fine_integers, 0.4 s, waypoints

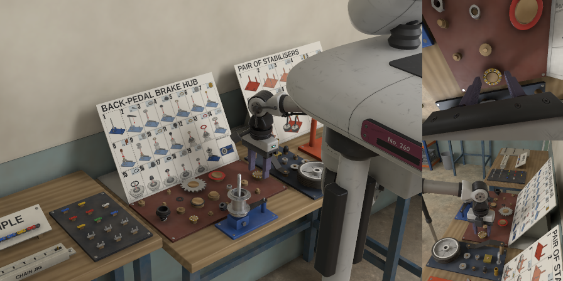R 767 -183 28, 0 0 -100, 100 9 0, 52. Camera -442 791 948, 74 -49 -47, -55 -84 1
76666,-18261,2849,-21149,-23214,8,5156

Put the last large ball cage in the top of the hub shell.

76654,-18285,2427,-21175,-23188,14,3456
